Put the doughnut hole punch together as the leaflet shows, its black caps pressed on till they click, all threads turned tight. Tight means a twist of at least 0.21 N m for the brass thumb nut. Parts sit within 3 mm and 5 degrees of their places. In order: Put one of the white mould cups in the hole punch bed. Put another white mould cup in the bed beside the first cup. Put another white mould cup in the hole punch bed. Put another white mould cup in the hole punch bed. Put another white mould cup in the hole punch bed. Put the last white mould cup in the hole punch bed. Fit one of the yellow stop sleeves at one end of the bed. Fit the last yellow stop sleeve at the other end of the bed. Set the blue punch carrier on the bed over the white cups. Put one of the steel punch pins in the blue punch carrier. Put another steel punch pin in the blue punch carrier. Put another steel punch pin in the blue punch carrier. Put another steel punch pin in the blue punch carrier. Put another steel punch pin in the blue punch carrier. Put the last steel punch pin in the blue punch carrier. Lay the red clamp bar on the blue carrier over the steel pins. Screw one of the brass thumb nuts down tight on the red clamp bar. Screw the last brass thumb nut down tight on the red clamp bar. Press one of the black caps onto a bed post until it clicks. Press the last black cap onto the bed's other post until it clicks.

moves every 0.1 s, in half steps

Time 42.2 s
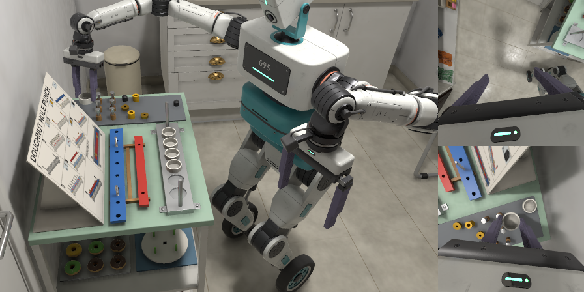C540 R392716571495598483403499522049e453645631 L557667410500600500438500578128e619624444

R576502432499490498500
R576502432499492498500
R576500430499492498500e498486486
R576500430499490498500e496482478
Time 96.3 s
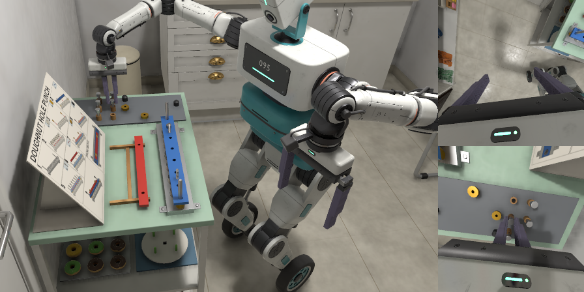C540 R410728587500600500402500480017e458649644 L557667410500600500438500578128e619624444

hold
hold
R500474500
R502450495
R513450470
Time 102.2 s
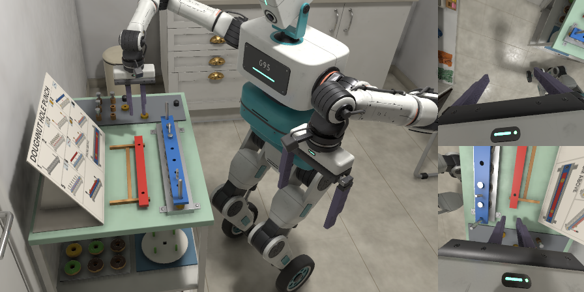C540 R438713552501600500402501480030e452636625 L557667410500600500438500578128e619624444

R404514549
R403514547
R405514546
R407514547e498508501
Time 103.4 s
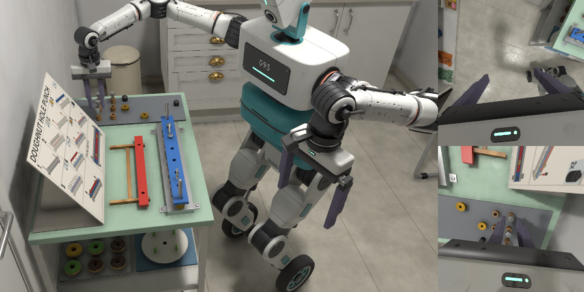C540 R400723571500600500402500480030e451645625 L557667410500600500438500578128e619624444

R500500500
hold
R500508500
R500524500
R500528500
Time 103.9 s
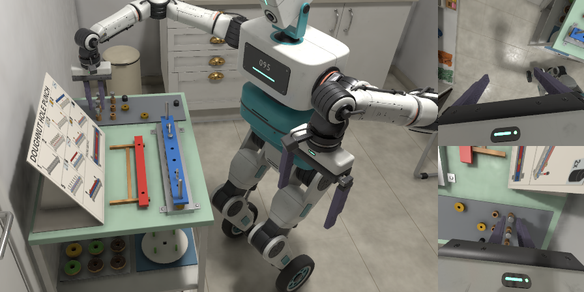C540 R400725571500600500402500480030e450646625 L557667410500600500438500578128e619624444

R500518500
R500508500
hold
hold
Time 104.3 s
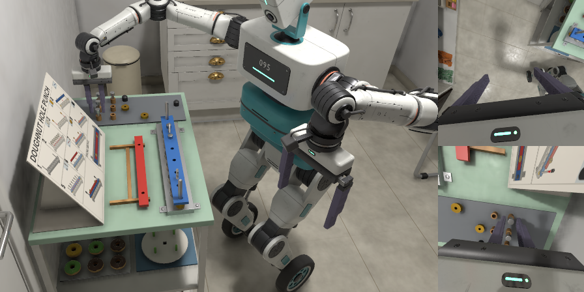C540 R400728571500600500402500480030e450647625 L557667410500600500438500578128e619624444

R500500500500500500483
hold
hold
hold
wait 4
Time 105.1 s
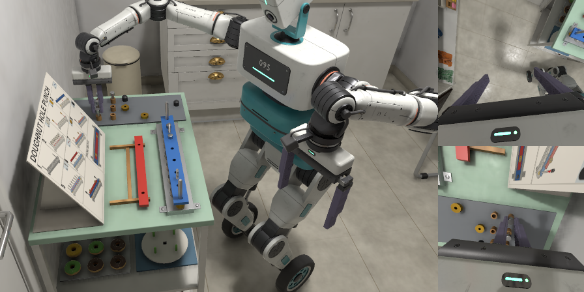C540 R400728571500600500402500480017e450647625 L557667410500600500438500578128e619624444

R500474500
R504450498
R526450484
R548464467e506476504
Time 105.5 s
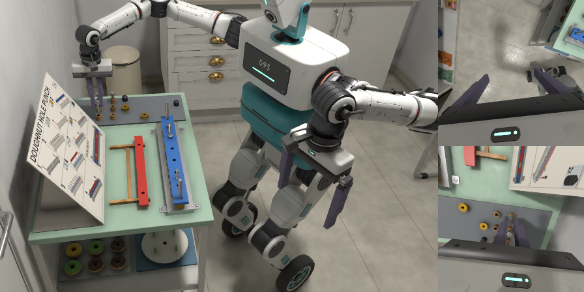C540 R402720570500600500402500480017e451644626 L557667410500600500438500578128e619624444

R565476455
R575484448
R580490445
R580490445
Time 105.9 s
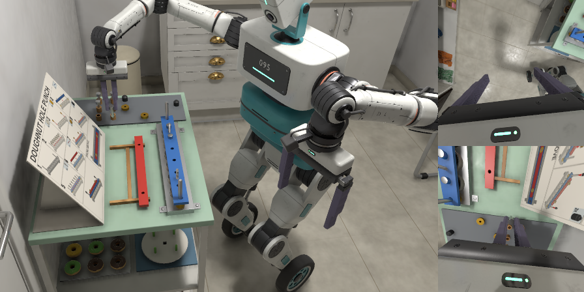C540 R418716559499600500402500480017e452640625 L557667410500600500438500578128e619624444

R580490445e499484478
R580492445e499480474
R580492445e498480468
R579490446e498480463
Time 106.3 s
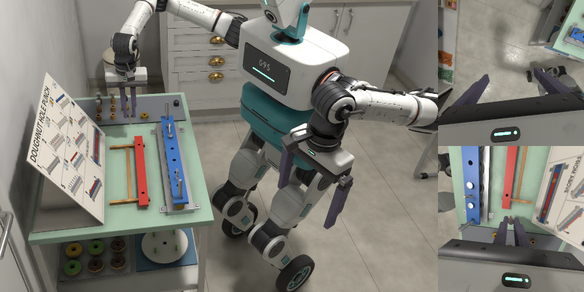C540 R436714546499600500402500480017e451636619 L557667410500600500438500578128e619624444

R579490446e499484459
R580490445e500482452
R580492445e502480446
R579490446e505478445
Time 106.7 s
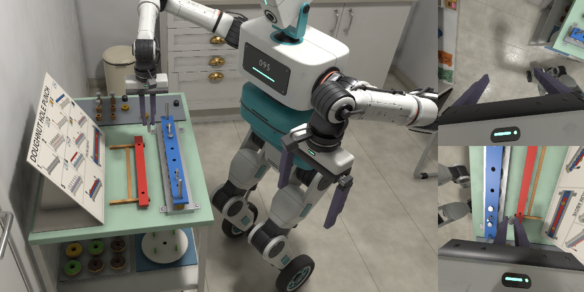C540 R454712534500600501402500480017e451632608 L557667410500600500438500578128e619624444

R576490450
R569492453
R555500461
R541506470
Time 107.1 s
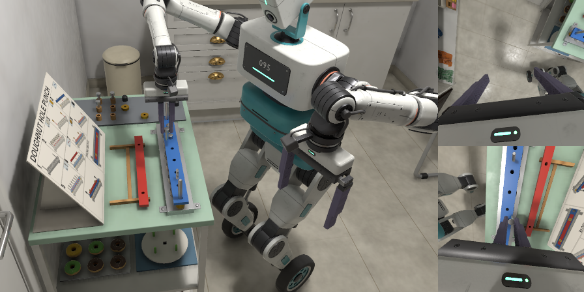C540 R469710524500600501402500480017e453628596 L557667410500600500438500578128e619624444

R524512485
R508516494
R502514499
R500508500
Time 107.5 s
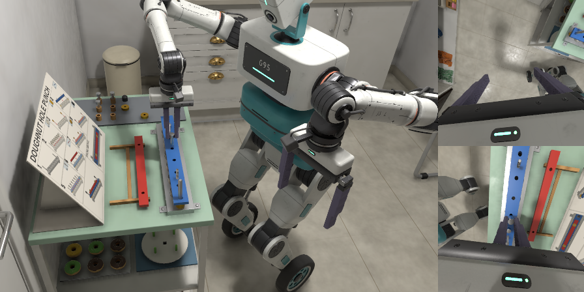C540 R473713522500600500402500480017e453629592 L557667410500600500438500578128e619624444

R498504501
R498502501
hold
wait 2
R500506500
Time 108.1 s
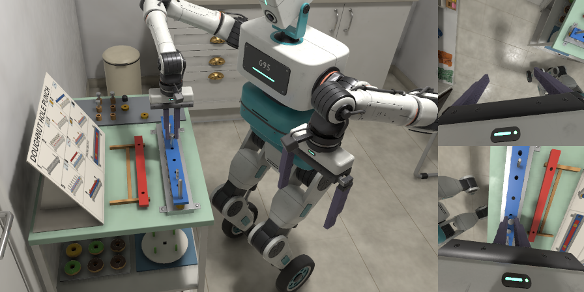C540 R473714522500600500402500480017e453630593 L557667410500600500438500578128e619624444

R500514500
R500516500
R500516500
R500522500
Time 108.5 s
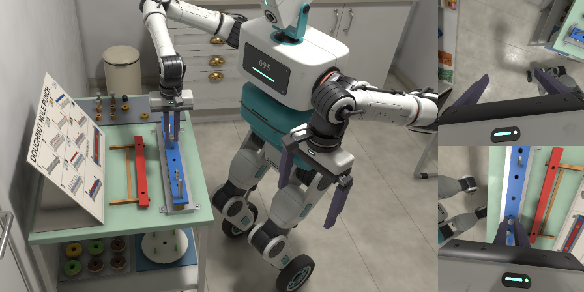C540 R473717522500600500402500480017e453631592 L557667410500600500438500578128e619624444

R500532500e497510495
R500534500e498508492
R500532500
R500520500
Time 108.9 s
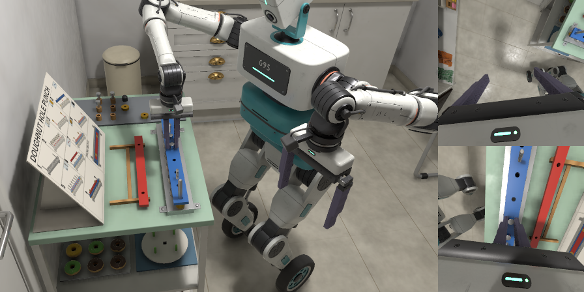C540 R473724522500600500402500480017e452633590 L557667410500600500438500578128e619624444

R500508500
hold
hold
R500502500500500500513
hold
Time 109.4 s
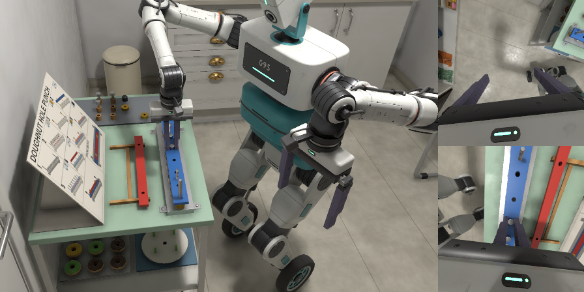C540 R473725522500600500402500480017e452634590 L557667410500600500438500578128e619624444

hold
hold
R500496500
R500490500
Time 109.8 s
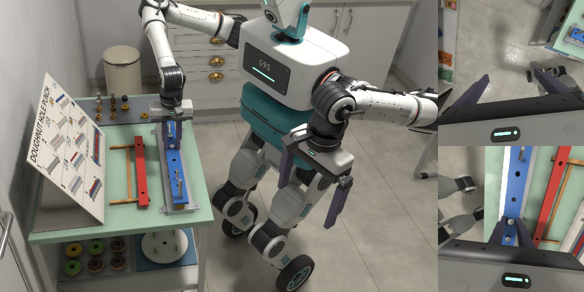C540 R473725522500600500402500480030e452634590 L557667410500600500438500578128e619624444

R490478507
R474462521
R454462539
R437478554
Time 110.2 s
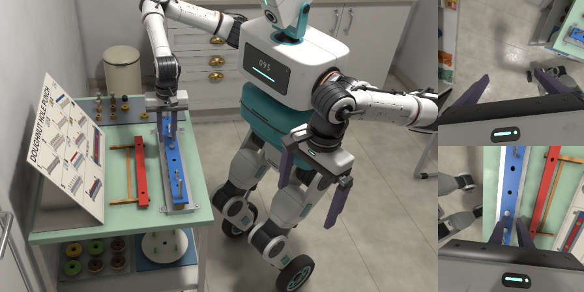C540 R467719527500600500402500480030e451632598 L557667410500600500438500578128e619624444

R427492562
R424498564e499510573
R424500564e502510567
R425502561e504514562
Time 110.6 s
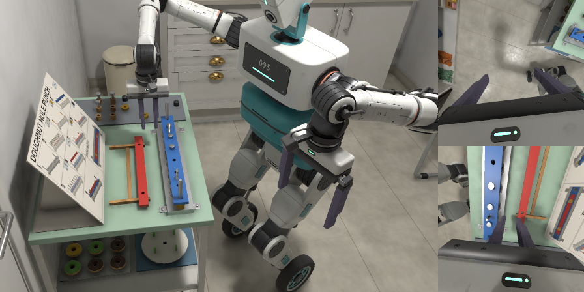C540 R450717541500600500402500480030e451635614 L557667410500600500438500578128e619624444

R425502561
R424502564
R424502564
R426502563
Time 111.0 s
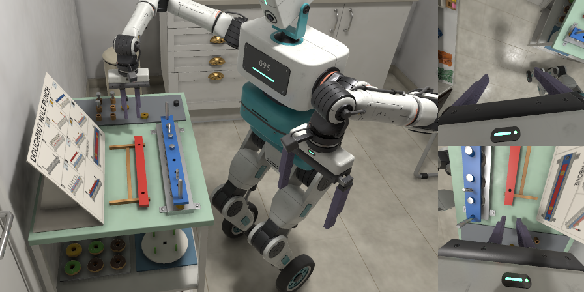C540 R433718555500600500402500480030e452639627 L557667410500600500438500578128e619624444

R426502563
R425502561e508508527
R425500561e507504521
R425500561e505506515
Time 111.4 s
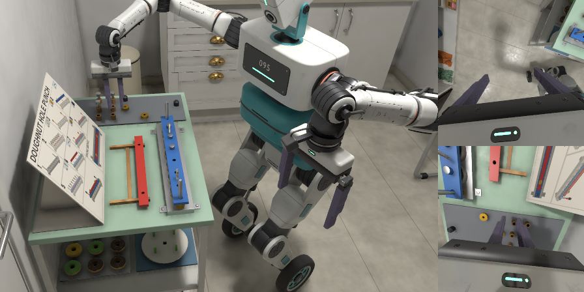C540 R416718569500600500402500480030e454642633 L557667410500600500438500578128e619624444

R427502560
R432502558
R441504549
R453510537
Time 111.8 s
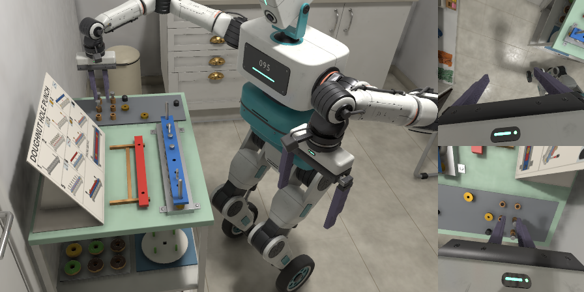C540 R401719581501600500402501480030e454644634 L557667410500600500438500578128e619624444

R471516522
R487518510
R495514504
R498506501
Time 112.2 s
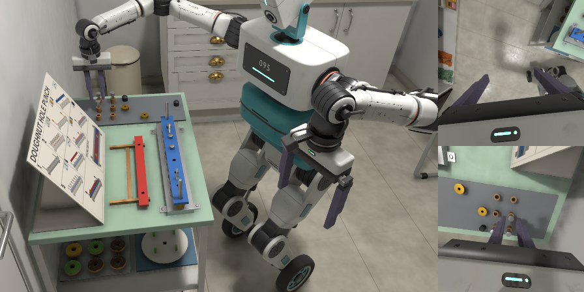C540 R397722585500600500402500480030e453646633 L557667410500600500438500578128e619624444

R500502500
hold
hold
R500516500
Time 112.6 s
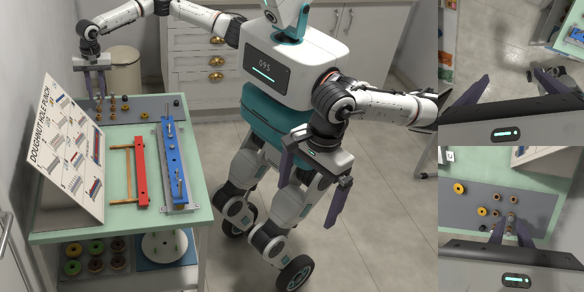C540 R397723584500600500402500480030e453646634 L557667410500600500438500578128e619624444

R499528498
R500524500
R500512500
R500506500
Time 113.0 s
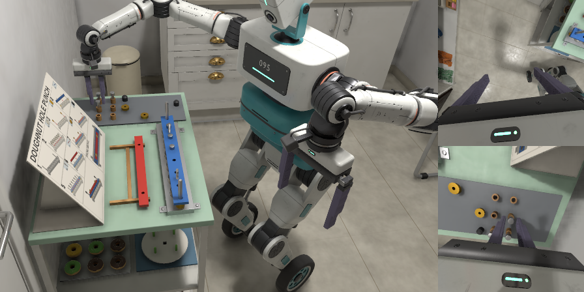C540 R397727585500600500402500480030e453647633 L557667410500600500438500578128e619624444

hold
hold
R502500499500500500483
hold
hold
